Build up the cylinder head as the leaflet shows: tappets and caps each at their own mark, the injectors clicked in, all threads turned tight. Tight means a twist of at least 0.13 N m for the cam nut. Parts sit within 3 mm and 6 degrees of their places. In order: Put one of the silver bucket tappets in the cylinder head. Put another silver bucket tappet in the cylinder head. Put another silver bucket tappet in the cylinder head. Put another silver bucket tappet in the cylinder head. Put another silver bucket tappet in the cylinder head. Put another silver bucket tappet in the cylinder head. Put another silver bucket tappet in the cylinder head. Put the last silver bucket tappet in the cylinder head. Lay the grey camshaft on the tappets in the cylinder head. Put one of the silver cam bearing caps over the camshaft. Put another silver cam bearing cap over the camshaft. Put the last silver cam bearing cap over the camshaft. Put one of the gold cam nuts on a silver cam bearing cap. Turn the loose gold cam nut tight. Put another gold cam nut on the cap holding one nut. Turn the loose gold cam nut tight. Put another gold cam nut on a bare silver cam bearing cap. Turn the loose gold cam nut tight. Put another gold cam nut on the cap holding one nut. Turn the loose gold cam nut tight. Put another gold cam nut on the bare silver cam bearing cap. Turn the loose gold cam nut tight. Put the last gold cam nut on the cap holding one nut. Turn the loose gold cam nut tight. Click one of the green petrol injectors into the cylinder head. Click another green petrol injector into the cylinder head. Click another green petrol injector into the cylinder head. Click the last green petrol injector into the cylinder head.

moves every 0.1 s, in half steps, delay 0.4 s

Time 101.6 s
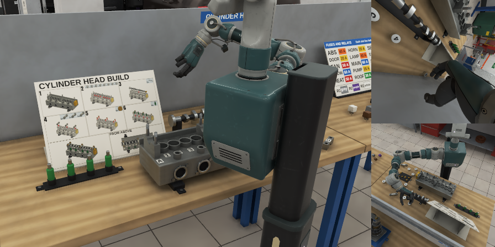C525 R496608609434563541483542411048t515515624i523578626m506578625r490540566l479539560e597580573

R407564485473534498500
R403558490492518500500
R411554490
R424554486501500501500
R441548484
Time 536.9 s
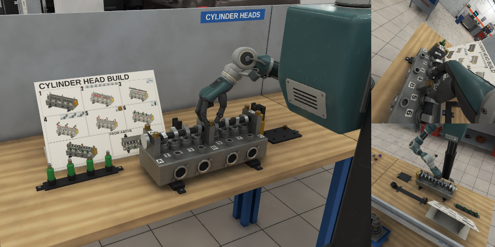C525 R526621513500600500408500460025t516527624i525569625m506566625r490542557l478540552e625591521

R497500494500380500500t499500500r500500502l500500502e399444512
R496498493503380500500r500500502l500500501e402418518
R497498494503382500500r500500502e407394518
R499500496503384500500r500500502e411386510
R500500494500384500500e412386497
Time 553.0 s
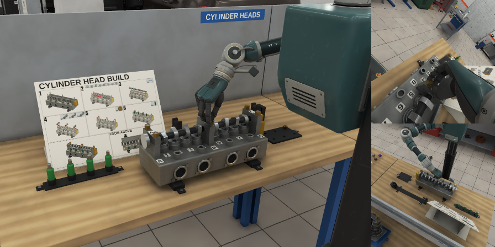C525 R525621514500600499428499430000t510540623i525561627m505549621r490543556l478542551e619552538

R503500494501558499500t515523489i493477490
R498498486500556500500t516523489i495479491e517488501
R485496470500532503500e517564489
R485494470498514504500i493476489m501500500e525640468
R500496492500516500500t509525489i496483494m500497498e536670447
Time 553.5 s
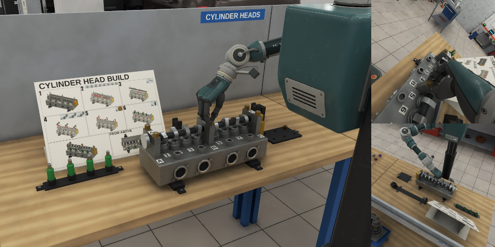C525 R526621514500600500416500446000t510540622i524562627m505549621r490543556l478542551e621549539

R510500499501518499500e530634447
R509500497501516499500e517584460
R504500499501512499500t510522490i494482492m500495496e507552472
R503500497501510499500e501548472
R502500496501510499500e496556466
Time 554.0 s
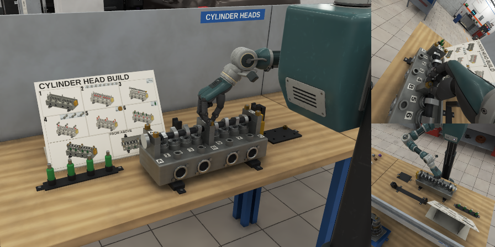C525 R525621514499600499405499468000t509538623i528556625m506549621r490543556l478542551e628568534

R502500493500510500500t511520492i496477491m500494498e492564459
R504500493501510499500e492562456
R506500495501506499500e494540470
Rt508522490i490483493m498492496
R509500492t509522490m498490495
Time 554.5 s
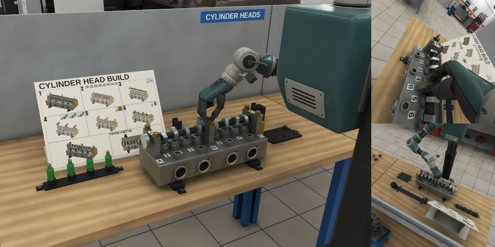C525 R525621514499600500402499480000t508543621i524560626m506549621r490543556l478542551e629585525

Ri491483493
Ri495480492
R503500494t510516492i496482493m499490494r500500501l501499501
R500500489500496497500t508502499i496492496m499499497r500500503e490510493
R499502487t506484503i497504498m500509499r500498507l501497505e486514488
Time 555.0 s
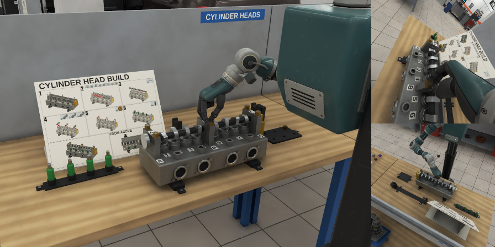C525 R525621514499600500401499485000t507546621i525559627m506552624r490543556l478542551e628593519

R500500489501494499500t507478505i499509499m500514501r500498508l501498507e488516487
R502500490501486499500t509475505i500510500m500515502e492508494
R499500490500476500500t510481503i499508500m500507501r500498503l500500504
R496500498501458499500t503494500i499502500r500500502
R496500501501436499500t499501500r500500501
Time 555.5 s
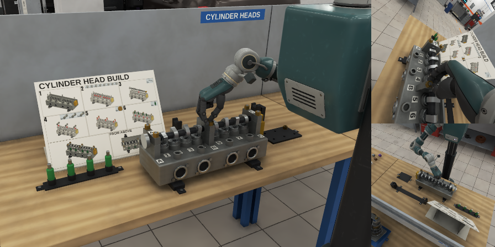C525 R525621514500600500401500484001t507543620i525560625m506558624r490542560l479540554e627595517

R497500500501416499500t498504500r500500501
R497500497500404500500e442460532
R496498496500400500500
R496498496501398501500
R497500494503398500500
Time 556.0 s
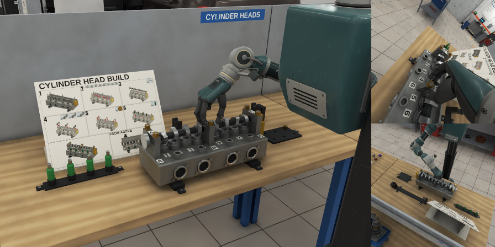C525 R525621513500600500414500450030t516523625i524569625m506568625r490540566l479539559e623593519

R497500494501396499500
R497498494501396499500e414428520
R496500493500396500500t497502499e420402526
R493500493501398501500t493503499e419388521
R492500491501398501500t489503499e416392507
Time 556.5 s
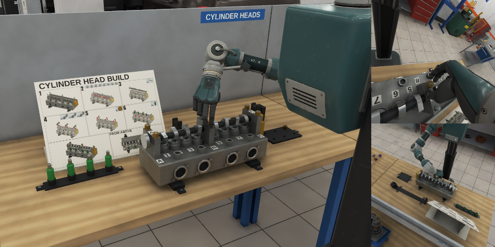C525 R525621513500600501483501401028t517525625i524568625m506568625r490540566l479539559e606584525

R490500490501402501500e424408495
R489500488500412500500t483499500e437434485
R488500484499436501500t480496501e459466486
R493502487500466500500t482496500
Rt495498500
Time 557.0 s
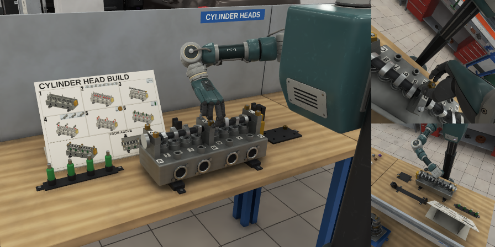C525 R526621513501600501558500419026t529527624i524568625m506568625r490540566l479539559e586562530

R506500503t503499500
Rt507499501
hold
hold
R500500494
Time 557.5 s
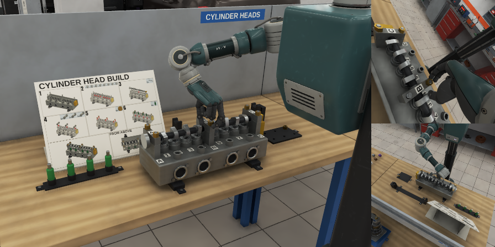C525 R524621512500600500588500453027t508526624i524568625m506568625r490540566l479539559e577553527

hold
hold
hold
R503500500t500504500i500497500m500497500
R506500503t500506500i500495500m500495500
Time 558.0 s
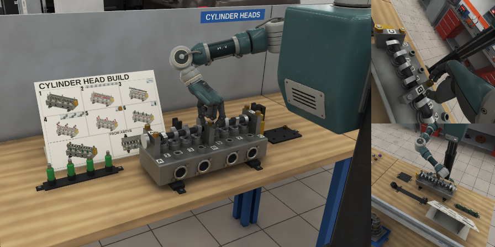C525 R524621512500600500588500453028t515525625i524568625m506568625r490540566l479539559e577553528

R506498503500502500500t500506500m500495500
R503496500500504500500t500506500i500495500m500495500e503486503
R500496497500508500500t501503500i500495500m500495500e496482501
R500498497500514500500t501501499i500495500m500495500e496484501
R500498497500530500500m500495500
R501500499500548500500t502506498i499498499m500499499
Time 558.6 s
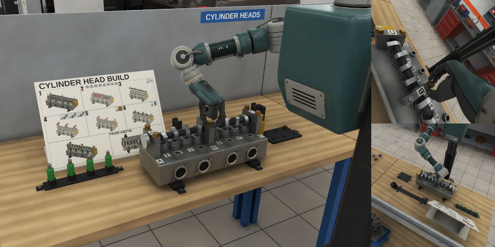C525 R525621513500600500588500453019t514529625i524564625m506564625r490540566l479539559e578553528

R503500500500568500500t503516496i498494497m500496497r500500498l500500499
R501498501500582500500t505526492i498489496m499492495r500500497l500500497
R504498502500580500500t508532487i497486494m499489494r500500497l501500497
R504498502499568501500t508526489i497486495m499489495r500500497
R504498499499542501500m500488494r500500497l501501498
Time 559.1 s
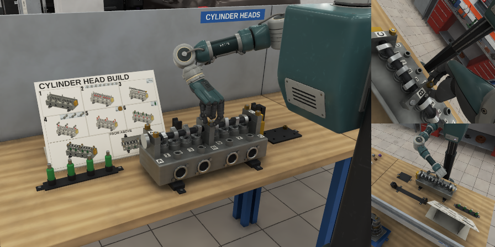C525 R525621512500600500577500436014t512530624i524560626m506558625r490540566l479539559e580550529

Ri498486495l501501498
Rr500500497l500500498
Rl500500498
Rt511525490i497488495r500501497l500500498
Rt506513496i498494498m499494497r500500499l500500499
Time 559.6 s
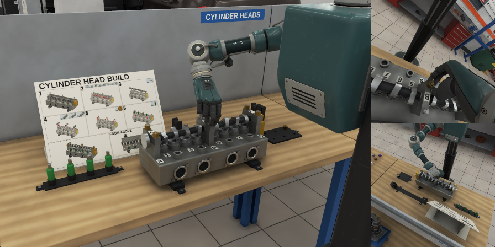C525 R525621513500600500529500404005t507538622i523559625m506557624r490540562l479540556e592553534

R503496500t499500500i499500500m500499500r500500501l500500501
Rt500499500i500501500m500501500
R503494500t501499500i500502500m500502500
R501488499t501499500i500502500r500500501
R501474499t501498500i500503500m500502500
R508460503501498499500t504490500i500508500m500508500r500500502l501500502
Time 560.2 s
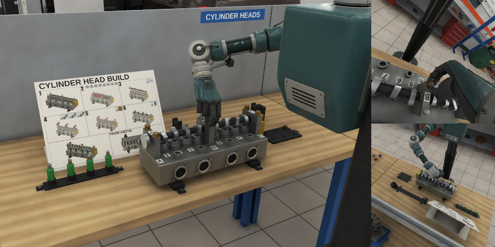C525 R525621513500600500528500404005t507537623i524558625m507557624r490540558l479540553e593553534

R522448518501494499500t506490501m500509500r500501503l501499503
R543456537500482500500t506492501m500506500r500501503l501498503
R565476557500466500500t504497501r500501503l500499503
R580494568500446500500t503499501r500500502
R581502572501430499500i499501500r500500502
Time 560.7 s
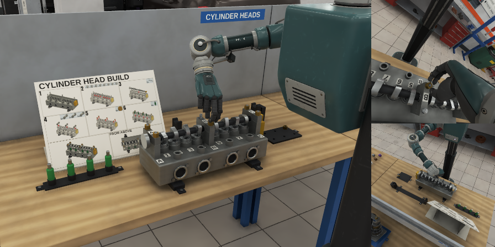C525 R526616513500600500528500404015t508533623i524563625m507562625r490540561l478540555e594550535

R578504569501420499500t501500500l500500501
R577502568503418497500
R580502568503416497500
R581502569501416499500
R580502571501416499500
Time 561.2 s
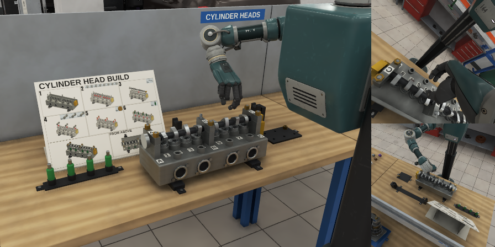C525 R540610526499600500554500416028t514525624i524568625m507568625r490541565l479539559e602545538

R580500571501418499500
R578500572504418499500
R580502571503416500500e558402492
R578502569503416500500e566410488
R580496571503416497500
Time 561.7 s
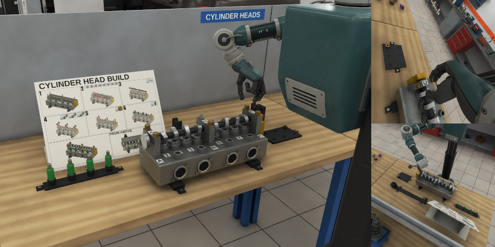C525 R562611546499600499598500478029t515525624i523569625m507568625r490541566l479539559e613540539

R581500569501418499500e621500477
R581500572503418500500e631526468
R581502572503418500500e639536455
R578506569503418500500e628534446
R574518568503418500500e611530443
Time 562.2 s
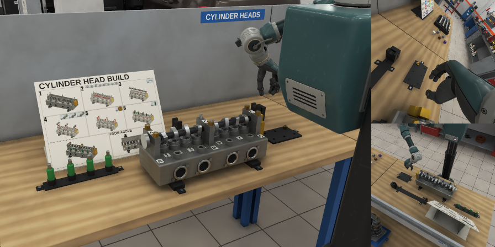C525 R582611564500600500588500548029t515525624i523569625m507568625r490541566l479539559e632525537

R567540563504418499500e590536447
R556566551504426499500e564546460
R541590535503442500500e530542480
R525600521501462501500
R508598509501480501500
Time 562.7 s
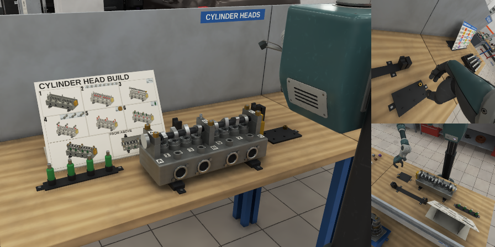C525 R603613582500600499535501594029t515525624i523569625m507568625r490541566l479539559e663531526

R500584500
R499570496
R500550497e488532505
R499534499
R500518497
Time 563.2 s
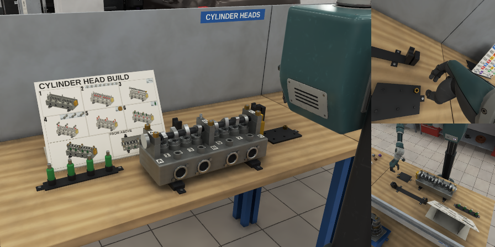C525 R612635591500600499491501600029t515525624i523569625m507568625r490541566l479539559e669541522

hold
hold
hold
hold
hold
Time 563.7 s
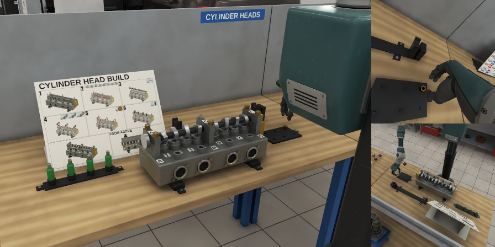C525 R612647591500600500490500600029t515525624i523569625m507568625r490541566l479539559e666547524

R500498500
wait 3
R499512493500506500500
R499528490500512500500
R499544487500516500500
R499546490500516500500
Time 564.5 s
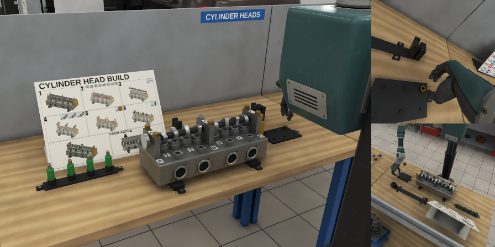C525 R612647591500600500490500600029t515525624i523569625m507568625r490541566l479539559e665547525

R500540494
R499526496
R500512497
hold
hold
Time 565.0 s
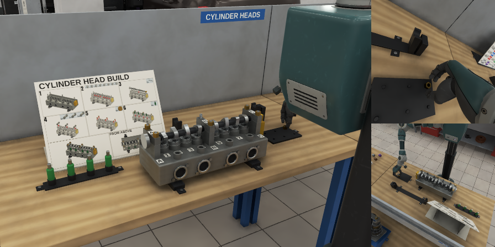C525 R612656589500600500501500600029t515525624i523569625m507568625r490541566l479539559e662552526

hold
Rt500505500i500496500m499496500
hold
Rt500505500
Rt500504500i500496500m500496500
Rt500504500i500496500
Rt500504500i500496500m500496500
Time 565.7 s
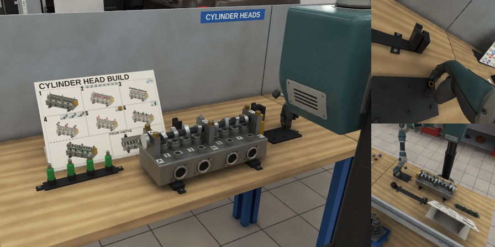C525 R612658589500600500501500600027t515525624i523568625m507568625r490541566l479539559e661554527

Rt500504500i500496500m500496500
Rt500499500i500501500m500496501
Ri500501500m500496501
Rm500496500
Rm500494500
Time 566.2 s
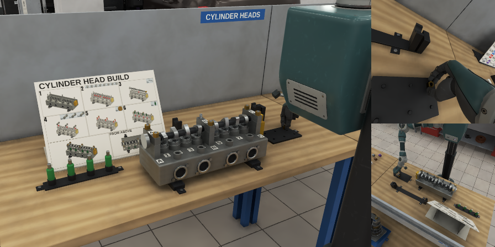C525 R612658589500600500501500600015t515532624i523562625m506562625r490541566l479539559e661554527

Rm500494500
Rt500502500i500499500m500499500
R499498496t501507498i500497499m500499497r500500499l500501499
Rr500500497l501500497
Ri500497499m500497498
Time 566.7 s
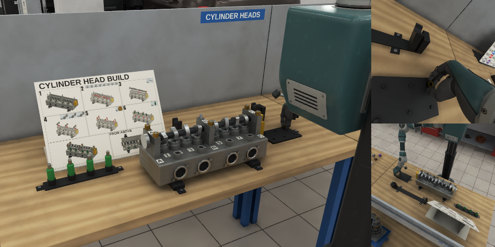C525 R612658589500600500501500600013t515531624i524563625m506556626r490541566l479539559e661554527

R500492497t500506499i499496499m500496499r500500497l501500497
R500482497t500507499i499495499r500500497l501500498
R497468497t500508498m500496499l500501498
R497452497r500500497l500500498
R500432497l500500498
